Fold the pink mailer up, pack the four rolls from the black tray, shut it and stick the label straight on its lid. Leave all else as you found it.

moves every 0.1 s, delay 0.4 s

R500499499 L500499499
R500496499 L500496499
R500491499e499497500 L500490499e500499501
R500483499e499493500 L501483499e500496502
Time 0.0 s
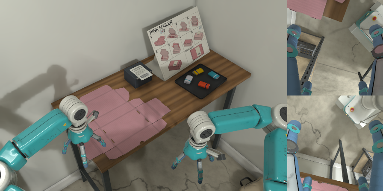C544 R546717386500600500402500479126t500427623i572500623m500572623r428500623e615675401 L446711398500600501598500522126t500573623i573500623m500427623r427500623e400670343

R500477499501500500500e498488500 L501477499e501492502
R500477499e499486499 L500476499e501489502
R501479499e500485499 L500479499e501487501
R500479499e500483499 L500479499e501485500
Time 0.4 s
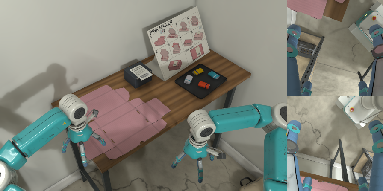C544 R545715386500600500402500479126t500427623i572500623m500572623r428500623e615675401 L445708398500600500598500522126t500573623i573500623m500427623r427500623e400670343

R500480499e500484499 L501480499e501485500
R500480499e500484499 L501480499e501485500
R500479499e500484499 L500479499e501485500
R500481499e500485499 L500480499e501485500
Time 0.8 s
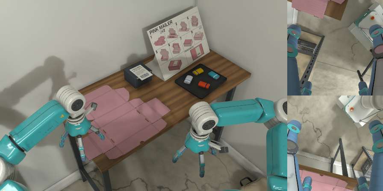C544 R546705386500600501402500479126t500427623i572500623m500572623r428500623e615669400 L445699398500600500598500522126t500573623i573500623m500427623r427500623e401665344

R501483499e500486499 L500483499e500487500
R501481499e500485499 L500482499e500486500
R500480499e500484499 L500480499e501484501
R500480499e499484499 L501480499e501485501
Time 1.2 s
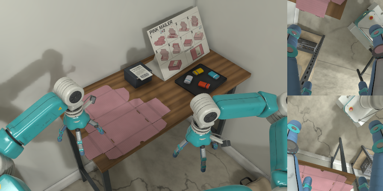C544 R545697386500600501402500479126t500427623i572500623m500572623r428500623e614661400 L446690398500600500598500522126t500573623i573500623m500427623r427500623e401658344

R500482499e500486500 L501482500e501487501
R500487500e500490500 L500487500e500490501
Le499496500
hold
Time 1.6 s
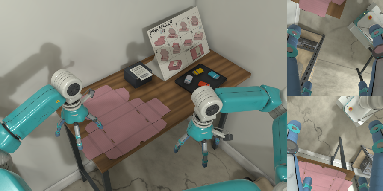C544 R546689386500600501402500479126t500427623i572500623m500572623r428500623e614655399 L446683398500600500598500522126t500573623i573500623m500427623r427500623e402652344

hold
R500498499
hold
B500500499
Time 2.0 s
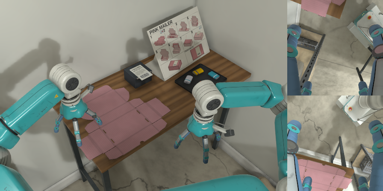C544 R546685386500600501402500479126t500427623i572500623m500572623r428500623e614650399 L445679398500600500598500522126t500573623i573500623m500427623r427500623e402647345

B500500493
B500500482
B499500469
R502498498 B499499459
L501499499 B499497449
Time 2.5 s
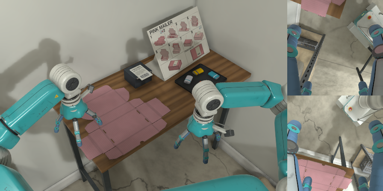C544 R545685386500600501402500479126t500427623i572500623m500572623r428500623e614650399 L446679398500600500598500522126t500573623i573500623m500427623r427500623e402648345

L501499501 B500496440
R500500501499500500500 L501499501 B499495432
R501499500 B499493428
B499490425
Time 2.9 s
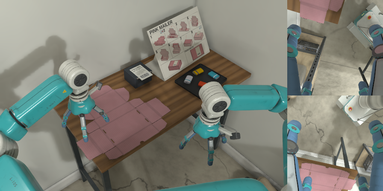C544 R551685384500600501401500487126t500427623i572500623m500572623r428500623e621650392 L453679404500600501599500514126t500573623i573500623m500427623r427500623e405648354

L501499500 B500487424
B500485423
L501499500 B500483427
B500480433
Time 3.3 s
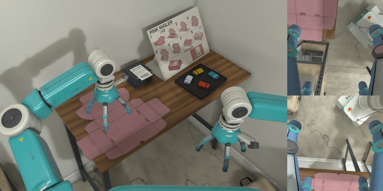C544 R566685378500600500400500506126t500427623i572500623m500572623r428500623e635650372 L473679416500600500600500495126t500573623i573500623m500427623r427500623e416648377

B500477441
B499474449
B499472457
B499470464
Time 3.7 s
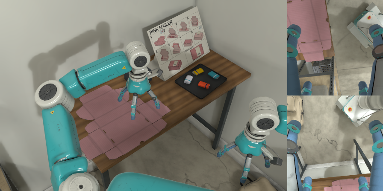C544 R581685368500600500404500529126t500427623i572500623m500572623r428500623e647650346 L500679427500600500596500472126t500573623i573500623m500427623r427500623e435648402

L499499499 B498469476
B498467487
B500467492
B508466500
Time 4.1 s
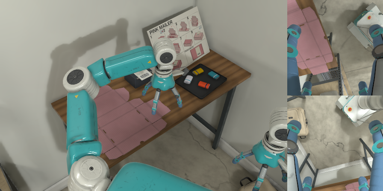C544 R590685359500600500411500545126t500427623i572500623m500572623r428500623e652650327 L520679431500600500590500456126t500573623i573500623m500427623r427500623e453648417

L501499500 B520466513
B532467523
R500500504 B542468529
B550469533
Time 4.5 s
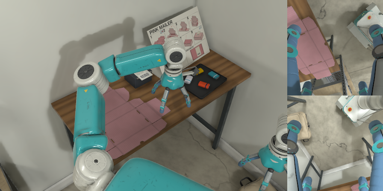C544 R593685356500600500414500550126t500427623i572500623m500572623r428500623e653650320 L527679432501600500587500450126t500573623i573500623m500427623r427500623e459648423

L499498499 B557471537
B561473539
R499499500 B562474539
B560476539
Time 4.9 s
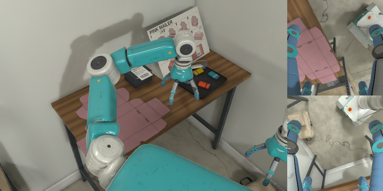C544 R602685368500600500414500552126t500427623i572500623m500572623r428500623e661650330 L537679445501600500586500449126t500573623i573500623m500427623r427500623e468648436

B556478538
B549479537
B540480535
B528481533
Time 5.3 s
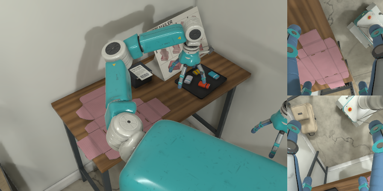C544 R614685393500600500413500549126t500427623i572500623m500572623r428500623e674650357 L546679468500600500588500452126t500573623i573500623m500427623r427500623e478648456

B515481530
B505482530
R498498498 B499482528
B497484523
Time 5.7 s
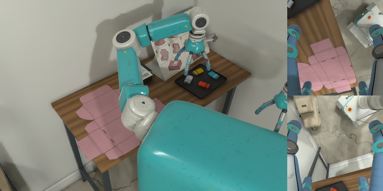C544 R623686414500600500412500547126t500427623i572500623m500572623r428500623e683650379 L553679487500600500589500454126t500573623i573500623m500427623r427500623e485648473

B496485523
B495486531
B495487536
B494489541
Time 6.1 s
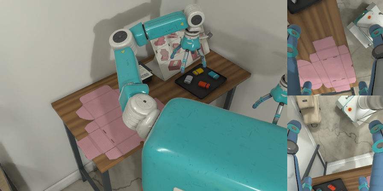C544 R621685420500600500409500541126t500427623i572500623m500572623r428500623e684650390 L547679489500600500592500460126t500573623i573500623m500427623r427500623e481648472

R500499500 L500499500 B494490551
B494492558
B494494564
L499499499 B494496569
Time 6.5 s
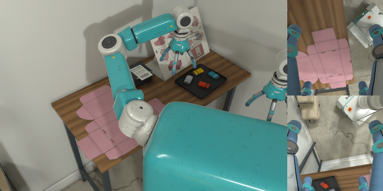C544 R616685425500600500405500532126t500427623i572500623m500572623r428500623e682650401 L536679486500600500595500469126t500573623i573500623m500427623r427500623e471648463

B494499573
R499499500 B494501579
B495503582
L499499499 B495506584
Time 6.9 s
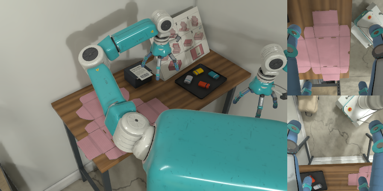C544 R604685431500600500401500515126t500427623i572500623m500572623r428500623e673650419 L515679478500600500599500486126t500573623i573500623m500427623r427500623e455648444

B496509585
B496511585
B496514584
L500498500 B496516582
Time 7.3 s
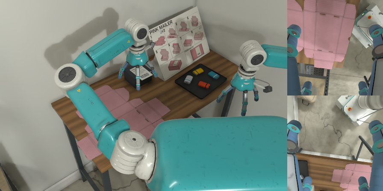C544 R589685437500600500400500493126t500427623i572500623m500572623r428500623e659650440 L492679462500600500600500508126t500573623i573500623m500427623r427500623e441648416

B495519576
B494522566
B494525564
B494528558
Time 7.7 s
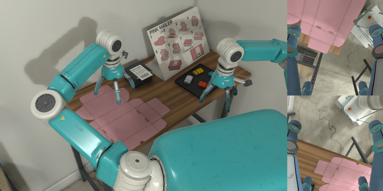C544 R571685440500600500405500470126t500427623i572500623m500572623r428500623e638650460 L470679442500600501595500531126t500573623i573500623m500427623r427500623e432648384

B493530549
L501499501 B493532542
B494534539
B495535531
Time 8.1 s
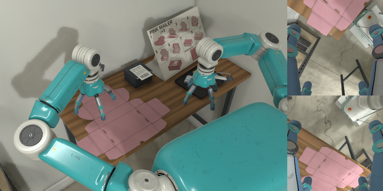C544 R554685441500600500413500450126t500427623i572500623m500572623r428500623e615650474 L455679421500600501586500551126t500573623i573500623m500427623r427500623e430648357

B495537520
R502499500 B496538513
hold
L501498498
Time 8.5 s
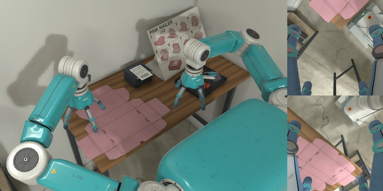C544 R544685439500600500420500439126t500427623i572500623m500572623r428500623e600650481 L449678407500600501579500561126t500573623i573500623m500427623r427500623e432648340

hold
hold
hold
hold
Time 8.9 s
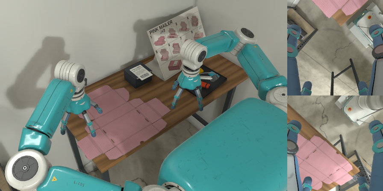C544 R542685438500600500422500437126t500427623i572500623m500572623r428500623e597650481 L448679403500600501577500564126t500573623i573500623m500427623r427500623e433648336

hold
hold
L500499500
hold
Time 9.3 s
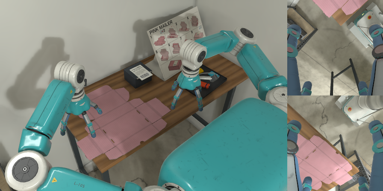C544 R542685438500600500423500437126t500427623i572500623m500572623r428500623e597650481 L448679403500600500577500564126t500573623i573500623m500427623r427500623e433648335

R498503505500496500500e504499501 B500500500
R494511515500488500500e509498502
R490516521500483500500
R490518526500482500500 L502498500
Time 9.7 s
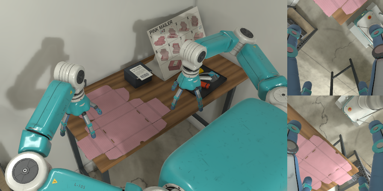C544 R542685438500600500423500436126t500427623i572500623m500572623r428500623e597650481 L448679402500600501577500564126t500573623i573500623m500427623r427500623e434648334

R490519526500482501500 L501499501
R490519526500481501500
R490518525500481500500
R489518524500482500500 L501498500
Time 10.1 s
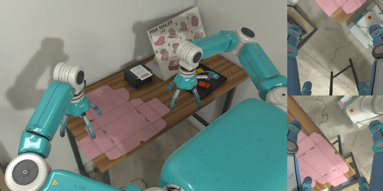C544 R539690443500600500433501425126t500427623i572500623m500572623r428500623e598651482 L448679401500600501576500565126t500573623i573500623m500427623r427500623e434648334

R489517524501482501500 L501499500
R489518525501481501500 L501499499
R489518525500481501500
R488518524500481501500 L500498498
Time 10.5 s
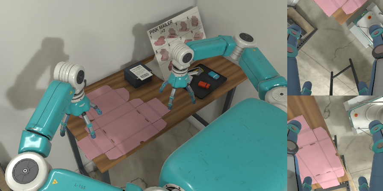C544 R534699455501600500456500410126t500427623i572500623m500572623r428500623e600658483 L448679402500600500576500565126t500573623i573500623m500427623r427500623e434648334

R488518525501481501500
R488518525501481500500 L500499498
R489518525500481500500
R489517524500482501500
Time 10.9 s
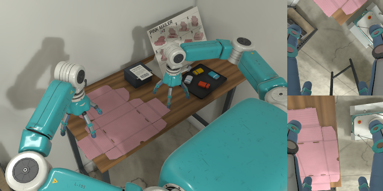C544 R530707466500600500482500402126t500427623i572500623m500572623r428500623e600663483 L448679402500600501577500564126t500573623i573500623m500427623r427500623e434648335

R489518525501482501500
R489518525501481501500
R489518525501481501500
R489518525501481501500
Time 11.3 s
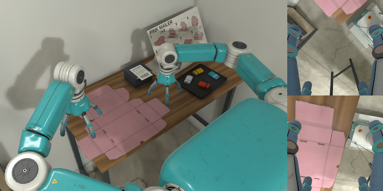C544 R525716477501600499510499401126t500427623i572500623m500572623r428500623e597667482 L448679402500600501577500564126t500573623i573500623m500427623r427500623e434648334

R492514519501485500500
R496505509
L501498499
hold
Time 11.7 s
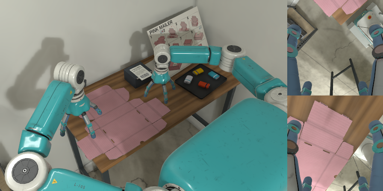C544 R520724488500600500537500407126t500427623i572500623m500572623r428500623e592670480 L448679402500600501577500564126t500573623i573500623m500427623r427500623e434648334

hold
hold
hold
R501497498
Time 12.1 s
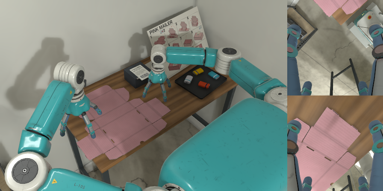C544 R517728493500600500549500413126t500427623i572500623m500572623r428500623e588672479 L448679402500600500577500564126t500573623i573500623m500427623r427500623e434648334

hold
hold
hold
hold
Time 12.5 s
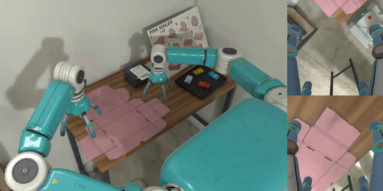C544 R517728493500600500549500413126t500427623i572500623m500572623r428500623e589672479 L448679402500600500577500564126t500573623i573500623m500427623r427500623e434648334

L503500500500500499500
L505502502501499497500
L508504505502498495500e500501501
L512506507502498493500e500501500
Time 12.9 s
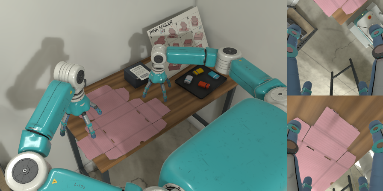C544 R517728493500600500549500413126t500427623i572500623m500572623r428500623e589672479 L448679402500600500577500564126t500573623i573500623m500427623r427500623e434648334

L515507509502497491500e500502501
L518509510503496489500e500502501
L521510512503495486500e500502501
L524509514503493484500e500503501
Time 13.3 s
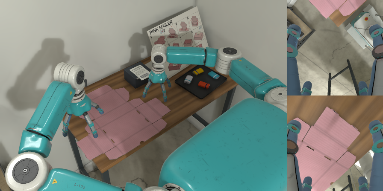C544 R517728493500600500549500413126t500427623i572500623m500572623r428500623e589672479 L450680403504600502576496565126t500573623i573500623m500427623r427500623e434648335

L526509517504491482500e500505503
L527508518503489481500e500505502
L527507519502486479500e500504502
L527506522502483477500e500504502
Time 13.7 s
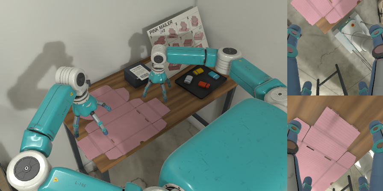C544 R517728493500600500549500413126t500427623i572500623m500572623r428500623e589672479 L457684408520598506570481569126t500573623i573500623m500427623r427500623e434649336

L524505525501481476500e500506502
L521503528500478475500e501505505
L515502531499475474500e501504504
L509501533499472474500e500506503
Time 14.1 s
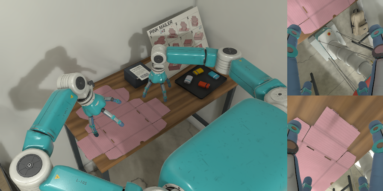C544 R517728493500600500549500413126t500427623i572500623m500572623r428500623e589672479 L469688417545588516549461578126t500573623i573500623m500427623r427500623e434650337

L502500535499471474500e500507503
Re500498500 L496500537500470474500e501507504
L489500538501470476500e501508504
Re500500500 L482499537503470479500e501508505
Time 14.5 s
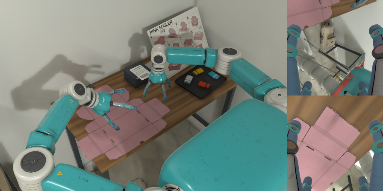C544 R518728493500600500549500413126t500427623i572500623m500572623r428500623e589672479 L478690430566566534505450587126t500573623i573500623m500427623r427500623e434652339

Re500500500 L478500534504470483500e501508505
L476502530504472488500e501508505
Re500499500 L477503526504474492500e502509506
L481503520502477497500e502510506
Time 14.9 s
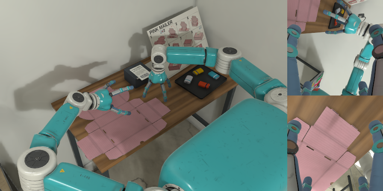C544 R518728493500600500549500413126t500427623i572500623m500572623r428500623e589671479 L476690446565541564450459577126t500573623i573500623m500427623r427500623e435655341

L486506514499481501500e503509507
Re501500500 L490509510496484504500e503509507
L495516505492487506500e503511508
L499523500487490506500e503511507
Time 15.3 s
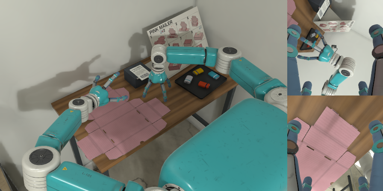C544 R517728493500600500549500413126t500427623i572500623m500572623r428500623e589671479 L466690461540525588417469547126t500573623i573500623m500427623r427500623e435658344

L501527495483493506500e503509506
L499531490479496508500e504508509
L494532488477498510500e505508510
Re500504499 L485530486476498512500e504508508
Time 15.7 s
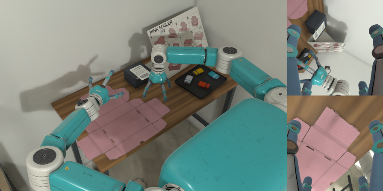C544 R518728493500600500549500413126t500427623i572500623m500572623r428500623e589671479 L460696466516532593409467527126t500573623i573500623m500427623r427500623e436662347

L478525484476498512500e505507509
L475522482476498510500e505506509
L476517481477499508500e505504508
L479515478477501507500e505505507
